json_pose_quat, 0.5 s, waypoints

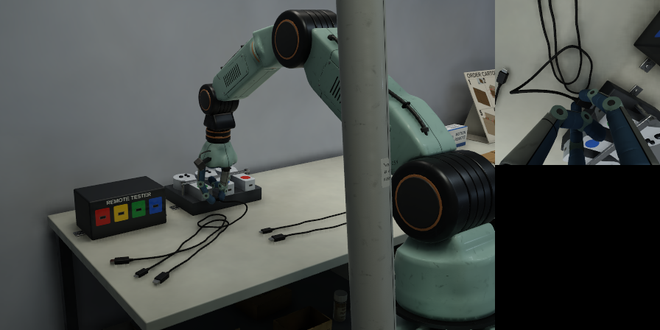R 613 -17 59, 5 -1 -100, 100 0 5, 19, tips 0 28 102, 11 5 148, -12 4 148. Base. Camera -467 661 525, 78 -56 -29, -58 -82 1
{"arm": {"position": [0.613, -0.017, 0.059], "rotation": [0.023, 0.707, 0.707, 0.014], "gripper": 0.019, "thumb": [0.000, 0.028, 0.102], "index": [0.011, 0.005, 0.148], "middle": [-0.012, 0.004, 0.148]}, "base": [0.000, 0.000, 0.000]}

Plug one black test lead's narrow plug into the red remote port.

{"arm": {"position": [0.625, -0.016, 0.059], "rotation": [0.029, 0.707, 0.706, 0.029], "gripper": 0.015, "thumb": [0.000, 0.028, 0.103], "index": [-0.010, 0.002, 0.137], "middle": [0.009, 0.001, 0.137]}}
